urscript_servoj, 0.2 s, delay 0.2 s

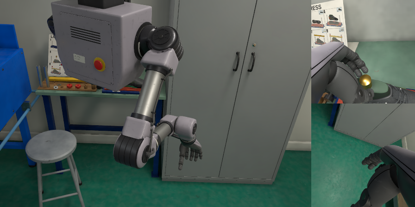R joints -50 6 130 0 -59 0, 142 -299 848, -28 -9 -96, 96 6 -29, 96, tips 15 -12 123, 26 105 124, 5 106 125, -16 106 122, -40 102 103. L joints 25 9 70 -14 -59 70, 647 399 943, 34 -20 -92, -50 -87 1, 34, tips 15 -22 124, 23 -71 126, 5 -71 125, -11 -40 65, -27 -38 58. Torso joints 565. Base. Camera -737 -622 1691, 75 41 -51, 50 -86 4
servoj([-0.8790, 0.1058, 2.2731, 0.0000, -1.0382, 0.0000]) # right
rq_move(0) # right
set_thumb([0.015, -0.012, 0.123]) # right
set_index([0.026, 0.105, 0.124]) # right
set_middle([0.005, 0.106, 0.125]) # right
set_ring([-0.016, 0.106, 0.122]) # right
set_little([-0.040, 0.102, 0.103]) # right
servoj([0.4429, 0.1565, 1.2219, -0.2518, -1.0295, 1.2225]) # left
rq_move(166) # left
set_thumb([0.015, -0.022, 0.124]) # left
set_index([0.023, -0.071, 0.126]) # left
set_middle([0.005, -0.071, 0.125]) # left
set_ring([-0.011, -0.040, 0.065]) # left
set_little([-0.027, -0.038, 0.058]) # left
set_torso([0.565])
set_base([0.000, 0.000, 0.0000])

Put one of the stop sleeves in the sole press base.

servoj([-0.8776, 0.1030, 2.2727, -0.0002, -1.0390, -0.0023]) # right
servoj([0.4426, 0.1713, 1.3022, -0.2263, -1.1094, 1.1941]) # left
rq_move(167) # left
set_thumb([0.015, -0.023, 0.124]) # left
set_ring([-0.012, -0.040, 0.065]) # left
set_little([-0.027, -0.038, 0.060]) # left
set_base([0.000, 0.000, -0.0001])
